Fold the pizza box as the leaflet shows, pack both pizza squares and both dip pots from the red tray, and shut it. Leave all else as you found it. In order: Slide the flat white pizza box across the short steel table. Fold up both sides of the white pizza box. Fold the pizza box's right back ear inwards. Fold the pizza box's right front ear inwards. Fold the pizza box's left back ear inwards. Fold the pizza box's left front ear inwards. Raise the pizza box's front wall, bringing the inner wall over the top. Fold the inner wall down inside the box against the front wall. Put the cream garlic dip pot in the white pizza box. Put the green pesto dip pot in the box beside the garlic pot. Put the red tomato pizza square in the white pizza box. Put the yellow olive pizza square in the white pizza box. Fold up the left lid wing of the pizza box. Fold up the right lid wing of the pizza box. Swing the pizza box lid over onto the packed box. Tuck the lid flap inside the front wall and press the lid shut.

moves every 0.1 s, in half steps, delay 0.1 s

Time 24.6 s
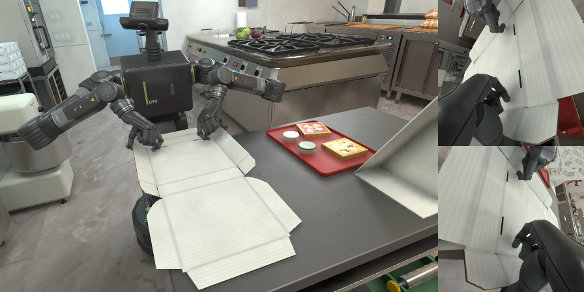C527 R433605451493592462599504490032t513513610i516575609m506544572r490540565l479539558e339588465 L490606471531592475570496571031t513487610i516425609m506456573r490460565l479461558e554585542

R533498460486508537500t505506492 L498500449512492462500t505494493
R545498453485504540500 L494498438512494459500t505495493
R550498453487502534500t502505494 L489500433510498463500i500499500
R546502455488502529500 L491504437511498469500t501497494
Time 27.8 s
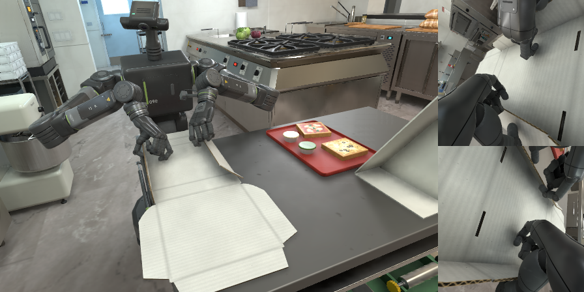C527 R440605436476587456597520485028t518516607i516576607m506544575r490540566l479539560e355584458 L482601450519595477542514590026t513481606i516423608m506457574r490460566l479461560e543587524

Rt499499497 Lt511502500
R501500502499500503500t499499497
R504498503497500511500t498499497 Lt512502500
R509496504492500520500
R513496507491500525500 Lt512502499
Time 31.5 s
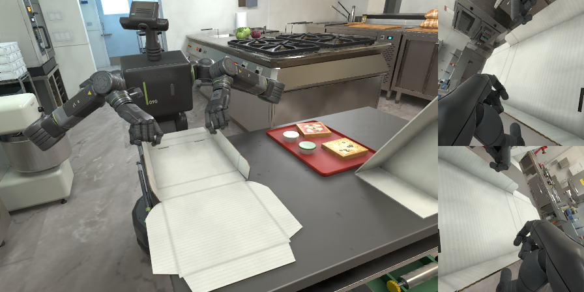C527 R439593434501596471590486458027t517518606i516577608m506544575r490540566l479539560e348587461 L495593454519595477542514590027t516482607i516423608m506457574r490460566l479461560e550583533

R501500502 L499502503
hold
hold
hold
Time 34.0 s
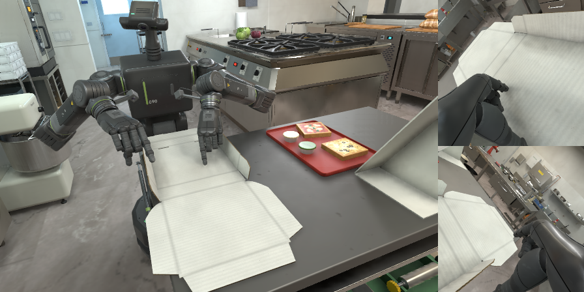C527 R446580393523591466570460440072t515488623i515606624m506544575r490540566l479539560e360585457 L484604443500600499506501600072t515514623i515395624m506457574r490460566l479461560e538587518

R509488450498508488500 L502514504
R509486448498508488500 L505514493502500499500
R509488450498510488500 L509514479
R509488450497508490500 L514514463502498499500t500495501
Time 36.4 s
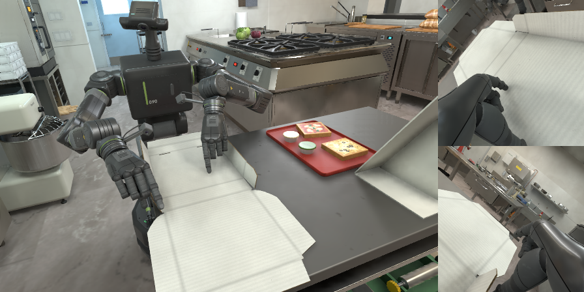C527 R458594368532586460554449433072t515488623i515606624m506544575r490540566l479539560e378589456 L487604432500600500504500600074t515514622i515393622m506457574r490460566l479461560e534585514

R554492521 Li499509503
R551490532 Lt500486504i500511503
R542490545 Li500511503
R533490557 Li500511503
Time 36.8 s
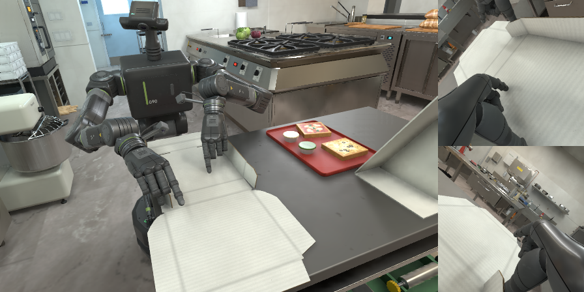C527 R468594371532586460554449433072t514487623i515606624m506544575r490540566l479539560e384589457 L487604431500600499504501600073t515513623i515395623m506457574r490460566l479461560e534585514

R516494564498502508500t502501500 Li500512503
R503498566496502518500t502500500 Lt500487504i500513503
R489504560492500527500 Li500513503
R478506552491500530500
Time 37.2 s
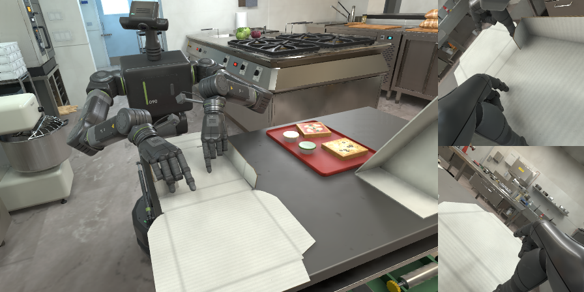C527 R472593383528586458556450434070t515489623i515606624m506544575r490540566l479539560e383593458 L487604431500600499504501600071t515512623i515396624m506457574r490460566l479461560e534585514

R467510540490500528500
R463510529493500524500
R466508516496500518500t500498499
R473504505e476494497
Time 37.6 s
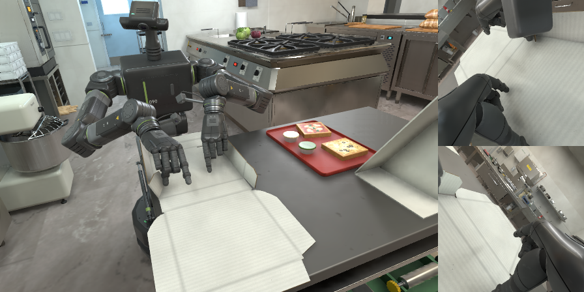C527 R466595391513587453564456437070t516489623i515606624m506544575r490540566l479539560e378594458 L487604431500600499504501600069t515511623i515398624m506457574r490460566l479461560e534585514

R485502501
R495498498 Lt500489503
R515496494502500492500t498497498
R536490487505498484500
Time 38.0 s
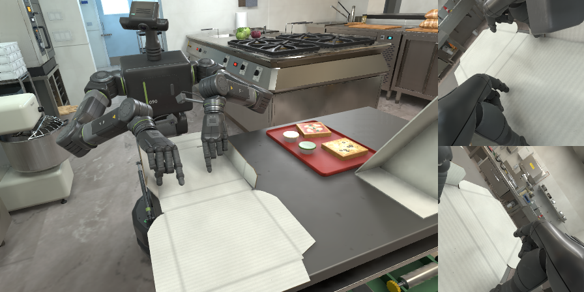C527 R463595391509587452565459437069t518490623i515606624m506544575r490540566l479539560e375593457 L487604431500600499504501600069t515511623i515398624m506457574r490460566l479461560e534585514

R549488469509498475500t498500499
R547484452509500470500t495503501
R527476440509500470500t499501502 Lt501490503
R510464442506500474500t499500501
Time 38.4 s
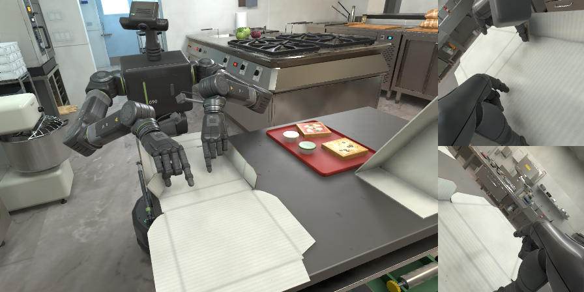C527 R470594386521588457560454435071t515488622i515606624m506544575r490540566l479539560e381592457 L487604431500600499504501600069t515511623i515398625m506457574r490460566l479461560e534585514

R499468460504500482500t502499500 Li501511502
R500482482t501499500
Lt500490502
hold
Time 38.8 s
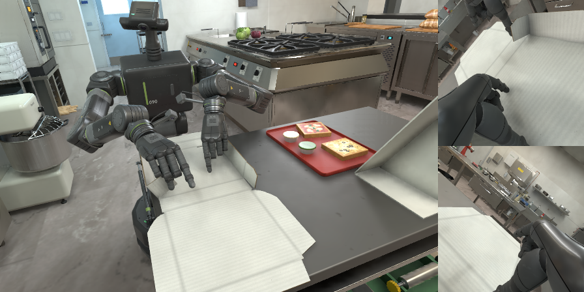C527 R472589378532586460554449433071t515488623i515606624m506544575r490540566l479539560e385589457 L487604431500600499504501600069t515512623i515398625m506457574r490460566l479461560e534585514

hold
hold
hold
Lt500490503
hold
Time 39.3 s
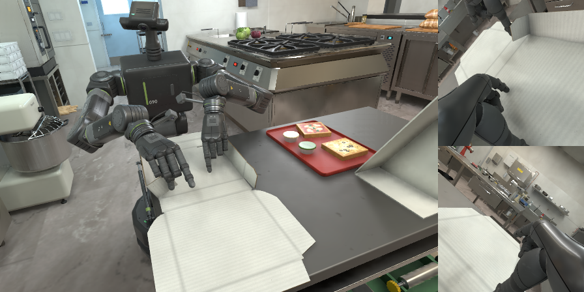C527 R472589378532586460554449433072t515488623i515606624m506544575r490540566l479539560e385589457 L487604431500600499504501600069t515512623i515398624m506457574r490460566l479461560e534585514

hold
R500462500
R497428506 Lt500491502
R482414530502498499500
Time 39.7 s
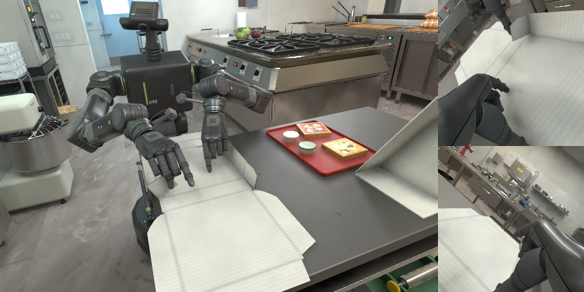C527 R472583378532586460554449433072t515488623i515606624m506544575r490540566l479539560e385586456 L487604431500600499504501600069t515511623i515399625m506457574r490460566l479461560e534585514

R464440556504498503500 Lt500492502
R446470577505496504500e431508498
R439492589505496504500
R435508598507494505500
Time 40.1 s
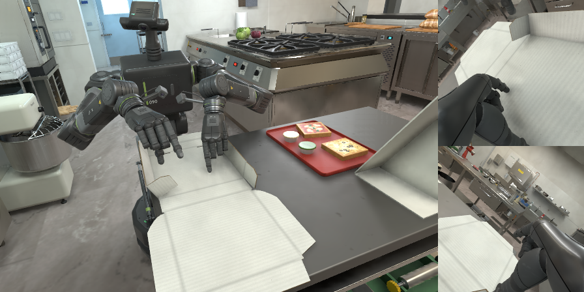C527 R463575391531587462556451433072t515488623i515606624m506544575r490540566l479539560e375586455 L487604431500600499504501600069t515512623i515399625m506457574r490460566l479461560e534585514

R435512598507494505500
R433512599507494505500
R435512598507496505500 Lt500492502
R435512598506496506500
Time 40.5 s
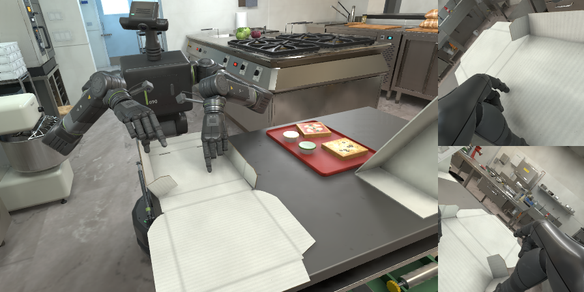C527 R452577407530589465559454433072t515488623i515606624m506544575r490540566l479539560e364591457 L487604431500600498504502600069t515512623i515399625m506457574r490460566l479461560e534585514

R435510598506494506500e425504522
R434510601508494507500
R435512598508494507500 Lt500493502
R439518598507494505500
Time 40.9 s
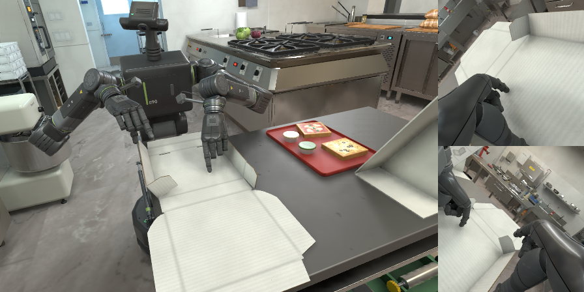C527 R440579425528591469562458434072t515488623i515606624m506544575r490540566l479539560e349592462 L487604431500600498504502600069t515512623i515399625m506457574r490460566l479461560e534585514

R445530593507494505500
R471558570
R500582543 L503516505
R532580526
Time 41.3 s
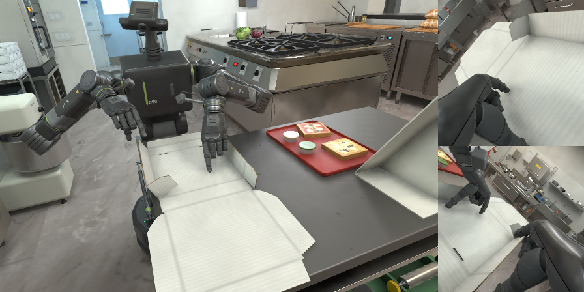C527 R431587441527592473565462434072t515488623i515606624m506544575r490540566l479539560e337594468 L487604431500600498504502600069t515512623i515399625m506457574r490460566l479461560e534585514

R549556524
R556524525
R554504525 Lt501493501
R555492518
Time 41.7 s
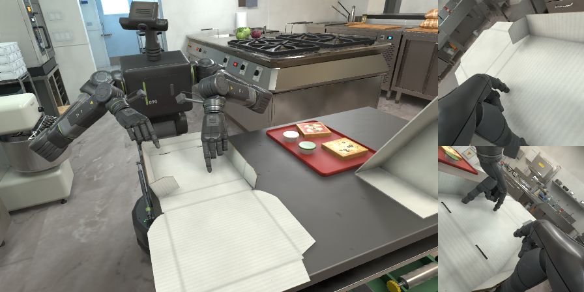C527 R439597445527593474565462434072t515488623i515606624m506544575r490540566l479539560e342602469 L487604431500600498504502600069t515512623i515399625m506457574r490460566l479461560e534585514

R560490507 Lt501494501
R561492488 Lt501495501
R558492473499500503500
R548494459498500508500 Lt500496501
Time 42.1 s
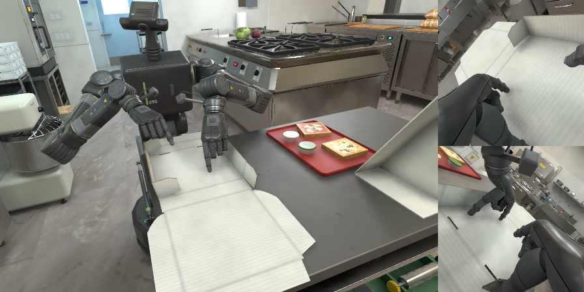C527 R450595445527593474565463434072t515487623i515606624m506544575r490540566l479539560e354603464 L487604431500600499504502600069t515512623i515399625m506457574r490460566l479461560e534585514

R538498452494500514500t501501500 Lt500496500
R524504447492500520500
R511506449492500523500
R502504465 Lt500495501
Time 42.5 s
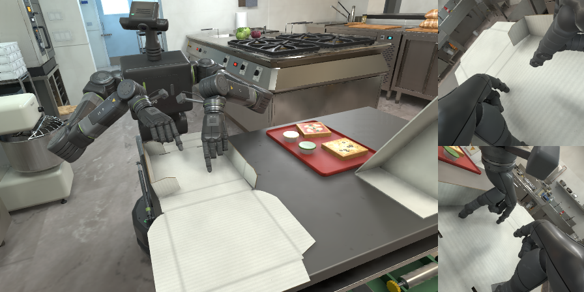C527 R456595436517594471569467435072t516487623i515606624m506544575r490540566l479539560e363599461 L487604431500600499504501600069t515512622i516399625m506457574r490460566l479461560e534585514

R499500489e498488496
R496496527502500490500t499502501
R491488555505500479500
R475478568507500476500
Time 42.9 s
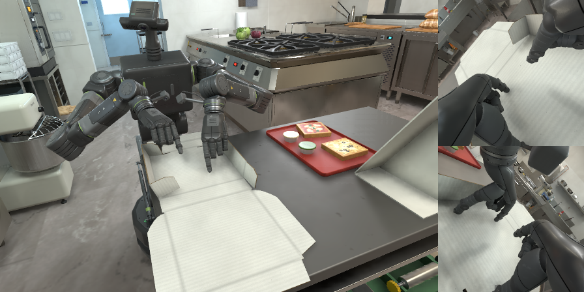C527 R456596435516594470569468435071t516488623i515606624m506544575r490540566l479539560e364597460 L487604431500600499504501600069t515512622i516399625m506457574r490460566l479461560e534585514

R462468561506500481500t499500500
R469474539503500489500t500499500
R485488519503500496500
R497498504
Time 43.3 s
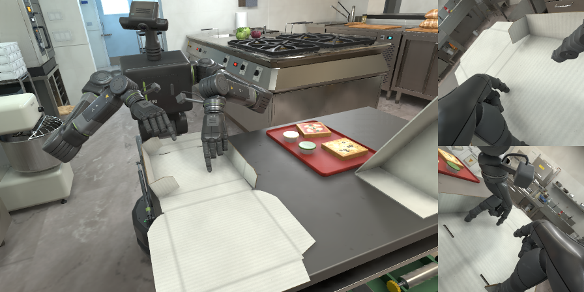C527 R451591445527592473565462434071t515488623i515606624m506544575r490540566l479539560e358600462 L487604431500600499504501600068t515511622i515399625m506457574r490460566l479461560e534585514

hold
hold
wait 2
R502498499
Lt500496501
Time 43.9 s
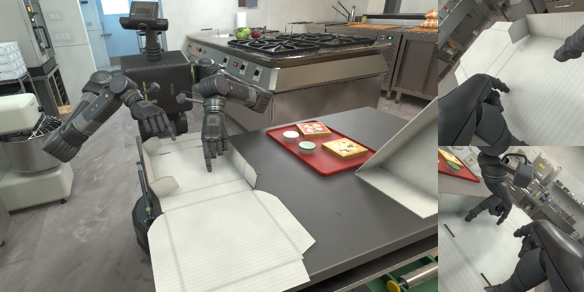C527 R451591445526593473565463434072t515488623i515606624m506544575r490540566l479539560e358600462 L487604431500600499504501600068t515511622i515399625m506457574r490460566l479461560e534585514

hold
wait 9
Lt500497500
Le509482504
Le520458508
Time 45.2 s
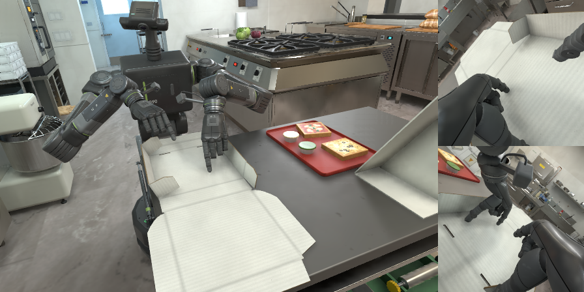C527 R451591445526593473565463434072t515488623i515606624m506544575r490540566l479539560e358600462 L487604431500600499504501600068t515511623i515399625m506457574r490460566l479461560e534585514

L502516504t500495501e525440509
Le521438509
Le516436509
Le514436509
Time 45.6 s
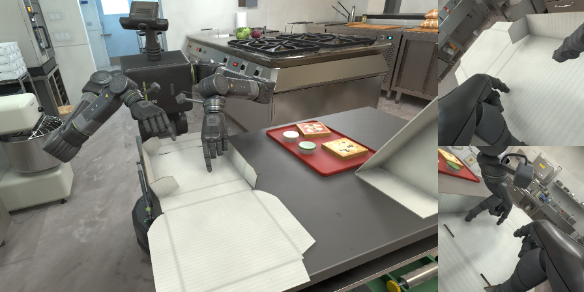C527 R451591445526593473565463434072t515488623i515606624m506544575r490540566l479539560e358600462 L487604431500600498504502600069t515512622i515399625m506457574r490460566l479461560e538575515

Le508436507
Le504436507
Le499434507
Lt500496501e495444503
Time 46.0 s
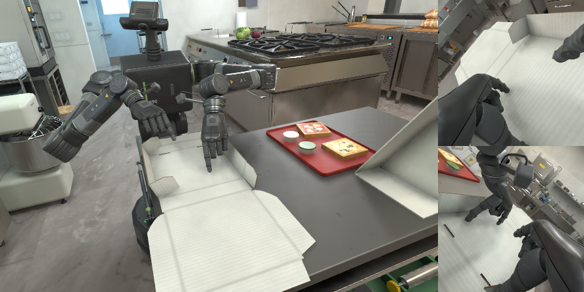C527 R451591445526593473565463434072t515488623i515606624m506544575r490540566l479539560e358600462 L487604431500600499504501600068t515511622i515399625m506457574r490460566l479461560e539562517

hold
hold
L503516505
Lt501496500i501509502
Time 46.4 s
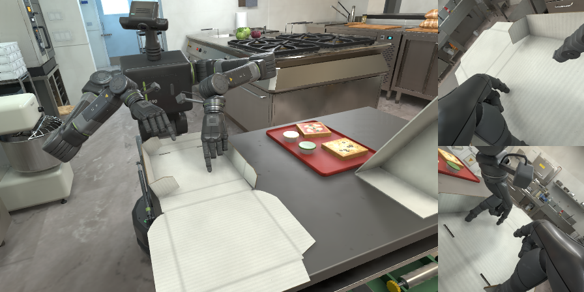C527 R451591445526593473565463434072t515488623i515606624m506544575r490540566l479539560e358600462 L487604431500600498504502600068t515511623i515400625m506457574r490460566l479461560e539554518

hold
hold
R502476499 L502494504
R503442494503500501500 L502458504t500497501
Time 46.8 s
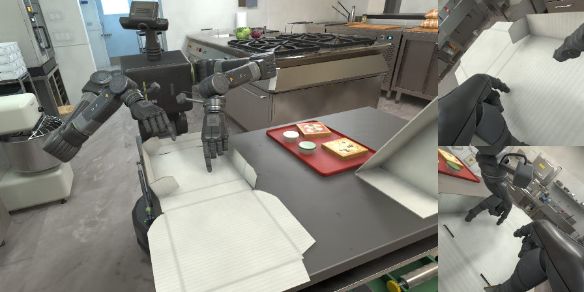C527 R451591445526593473565463434072t515488623i515606624m506544575r490540566l479539560e358600462 L487604431500600499504501600068t516511622i516399625m506457574r490460566l479461560e539554518

R511432474509502509500 L503420501i500509502
R518454449518504517500 L505388497498500501500t499503501i499496500e489448506
R526492430525506525500 L522404482491500500500t499504500i499488498
R530516416530506527500 L548434454480500501500i499488497
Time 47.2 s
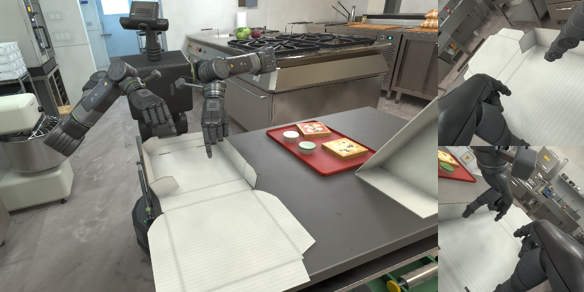C527 R453582438519596481566473430072t515488623i515606624m506544575r490540566l479539560e365591458 L489589431500600499504501600065t515511623i516404627m506457574r490460566l479461560e538549518

R530540420528506526500 L569468434473498501500t500501500
R529562426524506524500 L579482424469498501500
R520580448516504517500 L579486424467498502500
R508590473509502509500 L580488425466498500500e506526499
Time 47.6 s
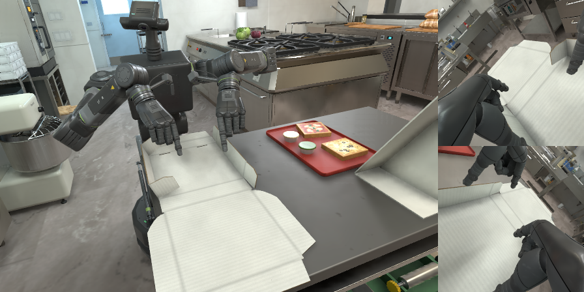C527 R458590424502600498566497425072t515488623i515606624m506544575r490540566l479539560e375586455 L501583417499598482503518598072t515513623i515395624m506457574r490460566l479461560e539549519

R501584493 L579488426466498500500
R498566501 L578490425466498500500
R499540503 L575496424467500502500
L574504422467498502500
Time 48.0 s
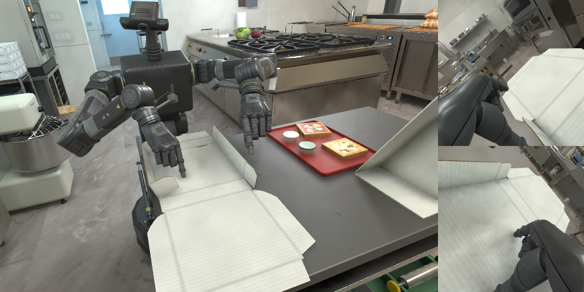C527 R459604422500600500566500425072t515487623i515606624m506544575r490540566l479539560e375592457 L516581402499593462502538593071t515512623i515395624m506457574r490460566l479461560e540554519

R498514501 L554532435473498501500
L519570454484498500500
L480582472e482542483
L456564481497500499500e478526480
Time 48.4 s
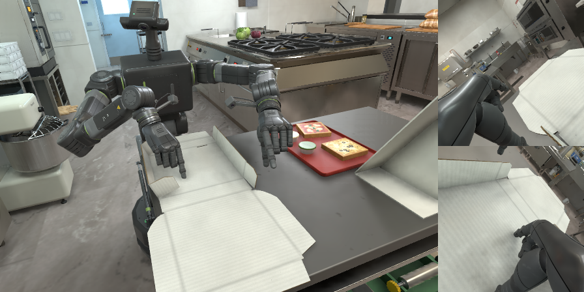C527 R459604422500600500566500425073t515486622i514606624m506544575r490540566l479539560e375593457 L523591390499586450501550586071t515512623i515395624m506457574r490460566l479461560e536565513

Rt501502501i502499501 L447530481
L445508477
L447494481
Rt500503501 L441490491
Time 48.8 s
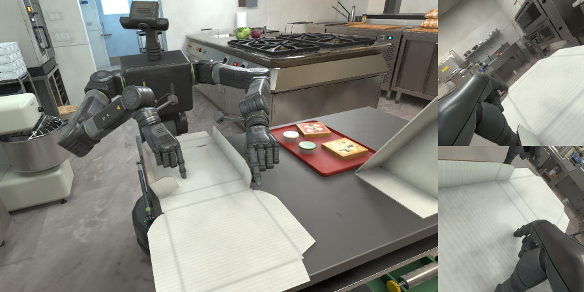C527 R459604422500600500566500425073t515487623i515606624m506544575r490540566l479539560e375593457 L514594386499586449502551586072t514513623i515395624m506457574r490460566l479461560e531566509

L438490506
L437490522
L443494537502500495500
Rt501504501 L451496549504500486500t504501500e518488513
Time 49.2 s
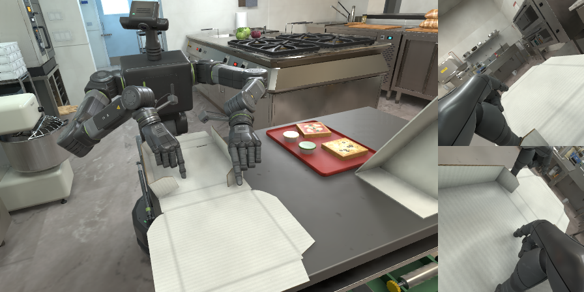C527 R459604422500600500566500425073t515486622i515605624m506544575r490540566l479539560e375593457 L504593388499586449502551586070t513511623i515395624m506457574r490460566l479461560e530566508

L468502555508498477500t503501500
L483504557510498472500t503501500
Rt500505501 L499508553510500472500
Rt500505502 L510510549510500472500t501502500
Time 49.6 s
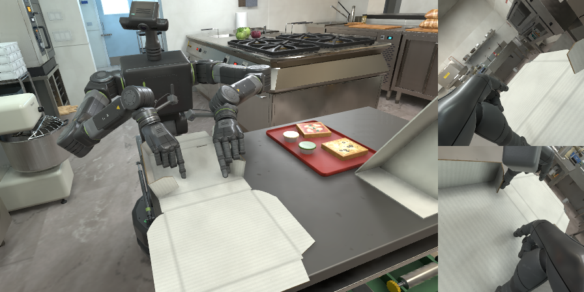C527 R459604422500600500566500425073t515486622i515606624m506544575r490540566l479539560e375593457 L499594398512587453508546588070t517511623i515395624m506457574r490460566l479461560e534564511

L518508538508500480500
L519506526505500488500t499502499
Rt501506501 L515502515
Lt497502499
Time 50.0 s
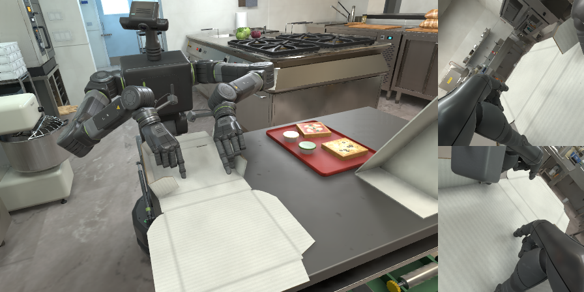C527 R459604422500600500566500425073t515487623i515606624m506544575r490540566l479539560e375593457 L502595405522587456514542590070t519511623i515395624m506457574r490460566l479461560e537562514

L495496491498500505500
Rt501506502 L483492473497500515500t495505498
L481488451493500524500
L489488436490500528500t497502499e466512470
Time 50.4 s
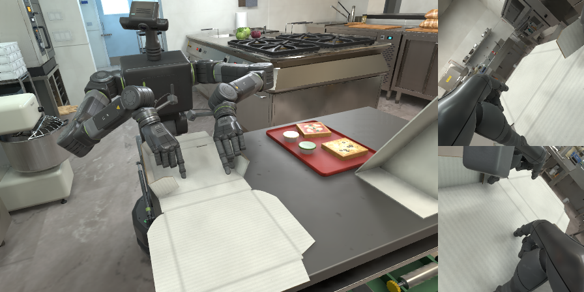C527 R459604422500600500566500425073t515487623i515606623m506544575r490540566l479539560e375593457 L500594402517588455511543589072t515513622i515395624m506457574r490460566l479461560e537563514

Rt501506501i501498500 L508480434488500529500
L525466441490500528500t500499501
Rt500505501 L528466463491500521500t501498501
Rt500505501i501496502 L517478482t502498501
